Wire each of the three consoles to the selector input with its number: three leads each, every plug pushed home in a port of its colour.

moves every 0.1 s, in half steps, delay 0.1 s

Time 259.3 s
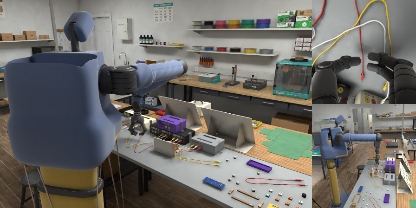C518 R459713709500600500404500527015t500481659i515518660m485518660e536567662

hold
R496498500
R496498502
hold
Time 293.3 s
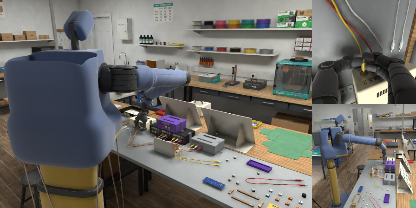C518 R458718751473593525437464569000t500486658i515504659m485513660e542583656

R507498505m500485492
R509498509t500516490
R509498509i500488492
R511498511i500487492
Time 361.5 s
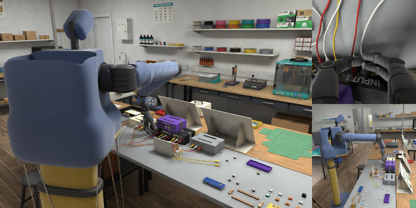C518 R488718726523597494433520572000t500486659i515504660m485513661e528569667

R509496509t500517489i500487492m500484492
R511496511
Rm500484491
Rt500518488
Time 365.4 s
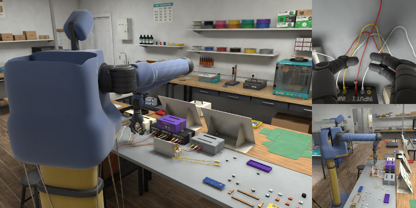C518 R457704690500600501426500567026t500475659i515523660m485523660e543565656

R432510422498492500500e468522523
R446510439
R462508458500496500500
R480504478
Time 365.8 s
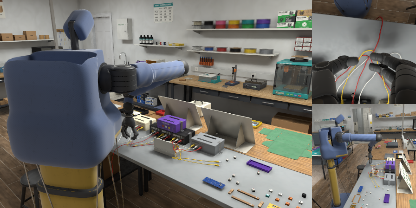C518 R444707675500600500422500563026t500475659i515523660m485523660e537569661

hold
R498498498
hold
R494498501
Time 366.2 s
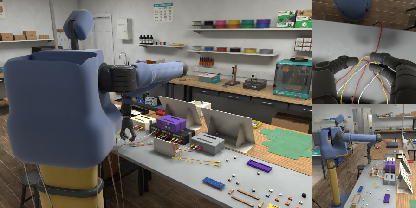C518 R443707673500600500422500562026t500475659i515523660m485523660e536570661

R475496515
R457494530
R449498537e457500528
R451500535
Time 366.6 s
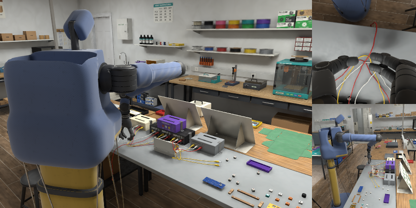C518 R437707678500600500422500562026t500475659i515523660m485523660e529570666

R470498521
hold
hold
hold
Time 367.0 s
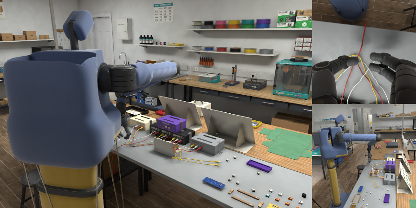C518 R432707682500600500422500562026t500475659i515523660m485523660e526570668

R486510481506506495500
R472522465511514489500
R465528455515516486500
R469530455517516486500
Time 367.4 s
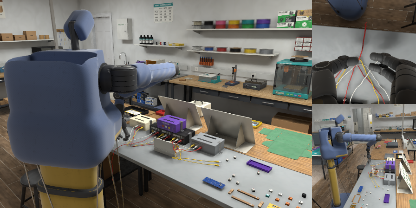C518 R429710677505600505426500568026t500475659i515523660m485523660e517575672

R481534468513512489500e440528524
R490536483505506493500
R500532496502502496500
R504528500
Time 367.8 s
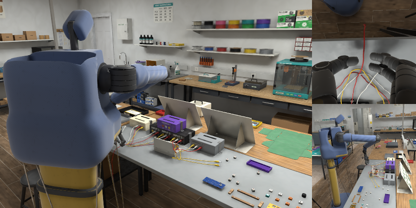C518 R426718672512599511431500573026t500475659i515523660m485523660e507581676

R502516500
hold
hold
Rt500505500i500496500m500496500
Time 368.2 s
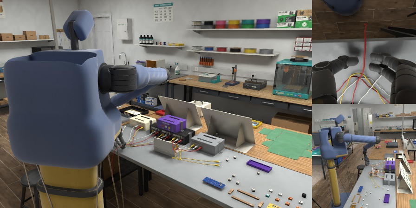C518 R426722672513599512432500573026t500475659i515523660m485523660e507583675

Rt500506500i500495500m500495500
R498498500i500495500m500495500
Rt500504500i500495500m500495500
Ri500495500m500495500
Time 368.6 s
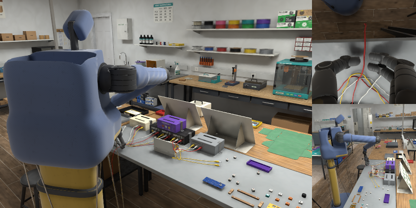C518 R426722672513599512431500573016t500481659i515519660m485519660e507583675

Rt500503500i500495500m500495500
Rt500503500i500495500m500495500
Rt500504500i500495500m500495500
Rt500504500i500495500m500495500
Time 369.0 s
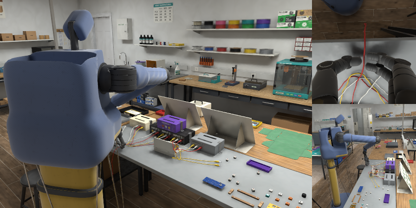C518 R426722672513599512431500573007t500484659i515513660m485513660e507583675

Rt500504500i500495500m500495500
Rt500504500i500495500m500495500
Rt500505500i500495500m500495500
Rt500505499i500494499m500494499
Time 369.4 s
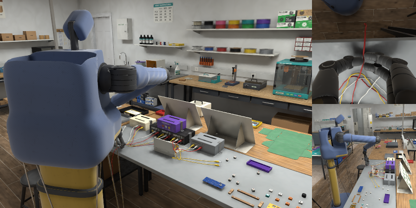C518 R426722672513599512431500573000t500488660i515508661m485508661e507583675

Rt500501499i500498499m500499499
Rt500504497i500496498m500497498
Rt500505497m500496498
R498496498t500505497i500496498
R498492498
R498486498
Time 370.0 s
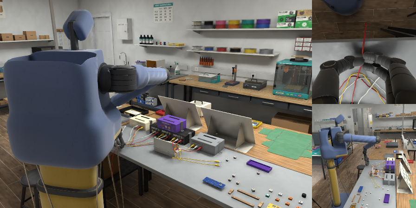C518 R426721672513599512431500573000t500489660i515506661m485506661e507582675

R498480498
R498474498
R498464504498498502500
R499452512496496504500e527460493
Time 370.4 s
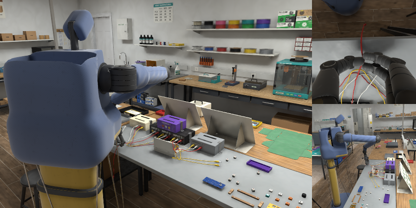C518 R426715673512599511431500572000t500489659i515506661m485506661e509579675

R502442516494494505500
R502434520494494505500
R503430526494494505500
R503432528494492505500e537450486
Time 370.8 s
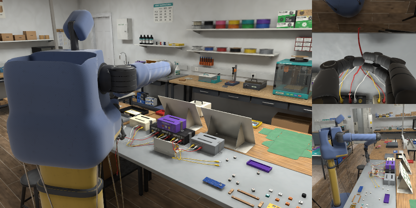C518 R427702677508599508428500569000t500489659i515506661m485506661e516568673

R505434534494492505500
R508436537492492505500
R508436543492492505500e530456483
R511438549494492505500e528452483
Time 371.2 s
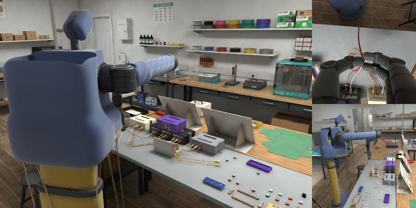C518 R429688686504600504423500564000t500489659i515506661m485506660e522557670

R511442553496490504500
R512448555496492502500
R514456555496492502500
R516464559496494502500
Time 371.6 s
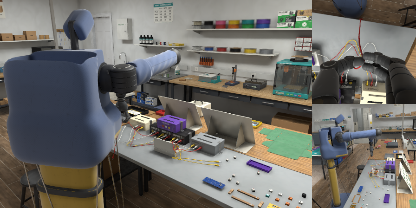C518 R432677698501600501419500559000t500489659i515506661m485506660e526549667

R516474561498494500500
R516482561e498486500
R518486560502496500500e496488500
R518488558502496500500e492494503
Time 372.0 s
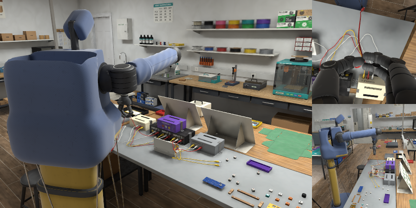C518 R437673712500600500417500556000t500489659i515506661m485506660e526546667

R516490555500496500500e490498505
R513492545
R507496525
hold
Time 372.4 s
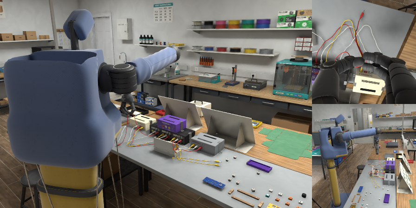C518 R440672722500600499416500554000t500489659i515506661m485506660e524545668

hold
hold
R498500500
R501518508
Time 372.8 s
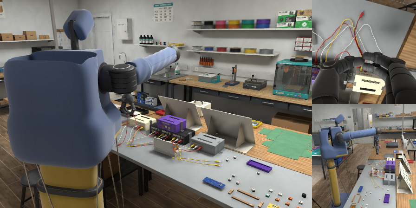C518 R440672722500600500416500554000t500489659i515506661m485506660e524545668

R506540518502502500500
R511556525502504500500
R513564529500506500500e485540512
R511566525e483546512
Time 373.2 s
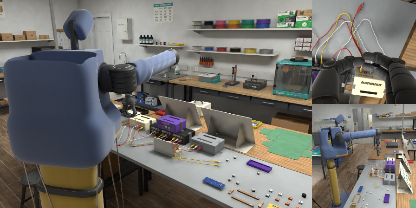C518 R442684727500600499418500557000t500489659i515506661m485506660e522552670

R508562521502504500500e489548509
R508560515e489542507
R505556512
R503556508
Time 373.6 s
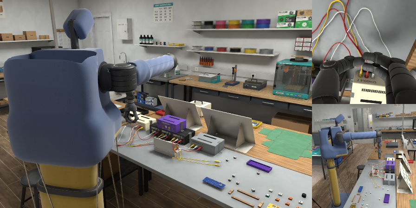C518 R444699731500600499419500558000t500489659i515506661m485506660e519562672

R503546510
R502552504
R502548504
R500546504
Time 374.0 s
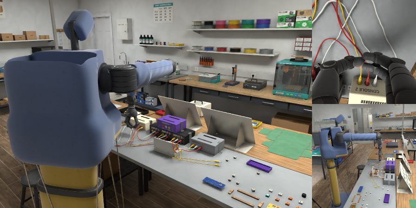C518 R445710733500600499419500558000t500489659i515506661m485506660e517570672

R501540506m500498498e484528506
R500522500t500499498i500503499m500503499
Rt500490500i500513500m500513500
R500498498t500483501i500518500m500518500
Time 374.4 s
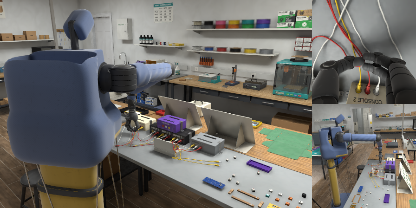C518 R446716734500600500419500558000t500487658i515509660m485509660e516573673

Ri500518500m500518500
Rm500511500
R496496498t500497500
Rt500499499i500502500
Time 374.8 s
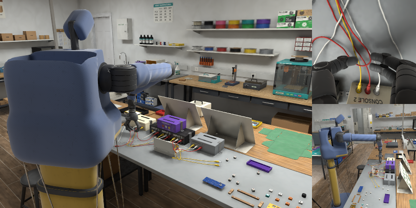C518 R446716734500600500419500558031t500472660i515526660m485526660e516573673

hold
hold
R500494498
R500478498
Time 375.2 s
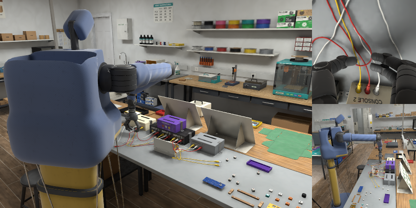C518 R446715734500600500419500558032t500472659i515527660m485526660e516573673

R498458498t500505500i500496500m500496500
R493444493500496500500t500506500i500495500m500495500
R488440485500488500500i500495500m500495500
R483440472500474498500t500503500i500495500m500495500e502452502
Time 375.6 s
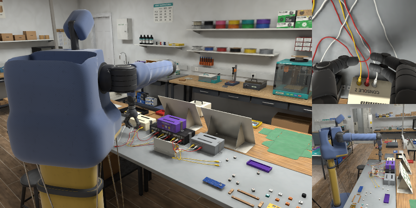C518 R445705733499600501416499555023t500477659i515522660m485522660e519566672

R478446460500462498500t500502500i500495500m500496500
R476454460498460500500t500502500
R480464466498466500500t500499499i500499500m500499500
R490480479498480500500t500502498i500498499m500498499
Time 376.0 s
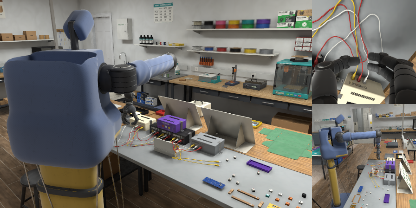C518 R441695725500600501404500530017t500479659i515518660m485519660e520556671

Rt500500499i500499500m500499500
R498498498t500502499i500498499m500498499
Rt500502500
R498496496500498500500t500500501i500500501m500500501
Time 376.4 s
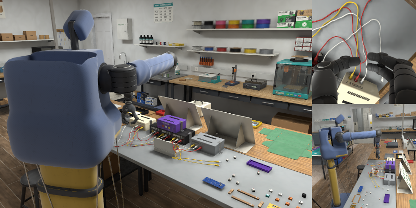C518 R441695724500600500404500527014t500480657i515517659m485517659e520556671

R496494484500488500500t500501501i500501501
R497496470500474498500t500500501m500501501
R498504456502452498500e502484498
R499512448500434500500e508482495
